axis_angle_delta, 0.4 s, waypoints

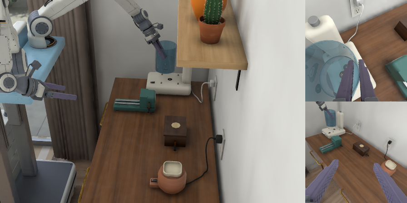R 540 -312 1156, 67 56 -49, 67 -74 7, 80. L 883 339 978, 54 -23 -81, -39 -92 0, 11. Camera 922 -1484 1957, -4 82 -57, 100 6 2

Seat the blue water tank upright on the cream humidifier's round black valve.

right position: 0.0 0.0 0.0; rotation: 0.30 -0.77 0.56 0.2
left position: 1.1 2.9 -1.4; rotation: 0.33 -0.14 0.93 2.6; gripper: 0.0
